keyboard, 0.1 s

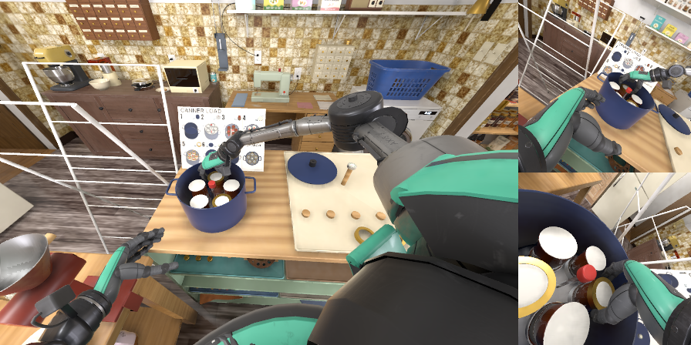R -172 494 500, 0 98 19, -100 -2 10, 67, tips 15 6 125, 23 87 125, 6 89 125, -10 43 56, -22 42 51. L -230 430 185, 69 47 55, 63 0 -78, 90, tips 15 6 124, 21 -100 125, 4 -100 125, -13 -100 122, -28 -100 105. Base. Head -32 42. Camera 599, 0 68 73, 100 -1 0

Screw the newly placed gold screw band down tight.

R> z10 thumb 0 -1 0 ring 0 -1 3 little 0 -1 3
